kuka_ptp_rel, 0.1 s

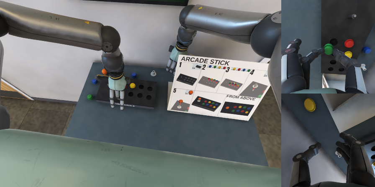R joints 93 9 -119 56 -66 18 -14, 659 -112 883, 1 1 -100, -90 43 0, 39, tips 0 -28 145, 23 40 152, 0 29 147, -23 31 150. L joints 97 35 -113 116 -71 -3 -11, 443 154 898, -1 0 -100, 100 -1 -1, 18, tips 0 20 144, 23 -77 145, 0 -16 146, -23 -85 143. Torso joints 768. Base. Head 8 60. Camera 122 10 1478, 49 7 -87, 14 -99 0

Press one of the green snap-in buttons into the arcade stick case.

R: GRIP(39.1)
L: PTP_REL {A1 -0.42, A2 -2.71, A3 0.56, A4 -3.23, A5 -0.08, A6 0.88, A7 -0.29}
L: GRIP(3.6)
